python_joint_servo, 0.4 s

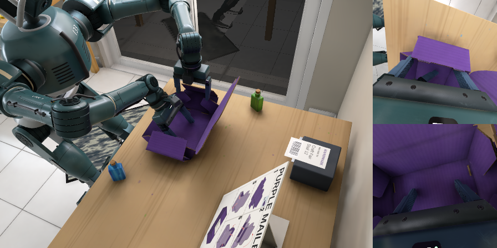R joints 100 12 -114 101 -120 70 -78, 508 -6 18, 56 -2 -83, -4 -100 0, 95. L joints 96 29 -93 87 -83 90 -32, 496 116 83, -3 -1 -100, 100 1 -3, 100. Torso joints 248. Base. Camera 854 -636 852, -31 59 -74, 92 38 -9
right.servo_j([1.746, 0.207, -1.997, 1.763, -2.101, 1.214, -1.364])
right.gripper.move(0.095)
left.servo_j([1.671, 0.511, -1.630, 1.526, -1.446, 1.572, -0.550])
left.gripper.move(0.100)
torso.move(0.248)
base.move(0.000, 0.000, 0.000)

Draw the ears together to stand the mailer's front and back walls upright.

right.servo_j([1.737, 0.198, -2.004, 1.747, -2.090, 1.214, -1.376])
left.servo_j([1.661, 0.510, -1.638, 1.528, -1.467, 1.550, -0.541])
left.gripper.move(0.095)
torso.move(0.247)
